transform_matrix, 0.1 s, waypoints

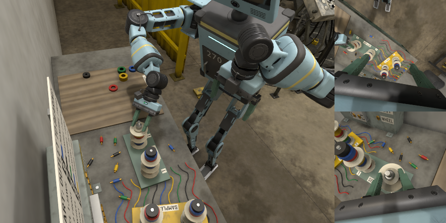R 612 -27 955, 62 19 -76, 30 -95 0, 43. L 506 268 1259, 0 0 -100, 0 100 0, 110. Base. Camera 1015 463 1755, -51 -44 -74, -72 69 9
right matrix: 0.729 0.297 0.617 0.612 0.225 -0.955 0.194 -0.027 0.647 -0.002 -0.763 0.955; gripper: 0.043
left matrix: -1.000 0.001 0.002 0.506 0.001 1.000 -0.002 0.268 -0.002 -0.002 -1.000 1.259; gripper: 0.110
base: 0.000 0.000 0.000

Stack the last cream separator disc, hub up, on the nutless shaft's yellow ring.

right matrix: 0.730 0.297 0.615 0.612 0.226 -0.955 0.193 -0.027 0.645 -0.002 -0.764 0.955; gripper: 0.062
left matrix: -1.000 -0.001 0.000 0.506 -0.001 1.000 -0.001 0.268 0.000 -0.001 -1.000 1.259
